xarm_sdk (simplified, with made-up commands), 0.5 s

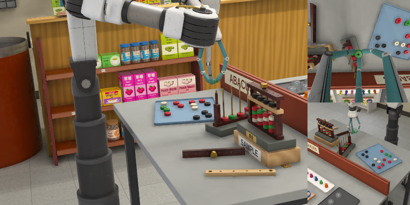R 459 -96 1035, 0 0 -100, 47 88 1, 22, tips 0 -19 199, 15 9 199, -14 9 199. Base. Camera -76 -1769 1468, 18 95 -28, 98 -20 -8
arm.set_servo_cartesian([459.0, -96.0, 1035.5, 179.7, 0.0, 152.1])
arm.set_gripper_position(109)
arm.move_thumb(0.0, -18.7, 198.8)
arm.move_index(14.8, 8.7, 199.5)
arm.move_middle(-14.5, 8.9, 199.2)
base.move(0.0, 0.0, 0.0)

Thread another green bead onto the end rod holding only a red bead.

arm.set_servo_cartesian([480.6, -146.5, 1034.4, 179.9, 0.1, 152.0])
arm.set_gripper_position(36)
arm.move_thumb(0.0, -10.4, 196.6)
arm.move_index(2.4, 0.9, 195.3)
arm.move_middle(-3.7, 2.6, 195.7)
base.move(0.0, 0.2, 0.0)
